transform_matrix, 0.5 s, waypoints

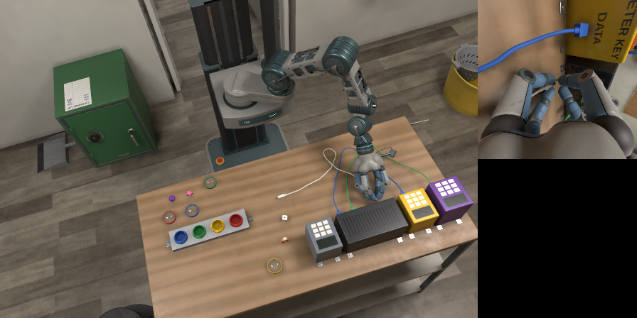R 608 341 805, 77 -4 -63, 42 -72 55, 15, tips 0 -19 156, 16 0 156, 0 16 155, -19 0 157. Base. Camera 1169 -155 2186, -53 4 -84, 26 96 -12
matrix: 0.475 0.418 0.775 0.608 0.692 -0.721 -0.035 0.341 0.544 0.552 -0.631 0.805; gripper: 0.015; thumb: 0.000 -0.019 0.156; index: 0.016 0.000 0.156; middle: 0.000 0.016 0.155; ring: -0.019 0.000 0.157
base: 0.000 0.000 0.000

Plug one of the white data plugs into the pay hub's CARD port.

matrix: 0.472 0.420 0.775 0.608 0.692 -0.721 -0.031 0.341 0.546 0.551 -0.631 0.805; gripper: 0.024; thumb: 0.000 -0.024 0.157; index: 0.021 0.000 0.156; middle: 0.000 0.021 0.155; ring: -0.024 0.000 0.157
base: 0.000 0.000 -0.001
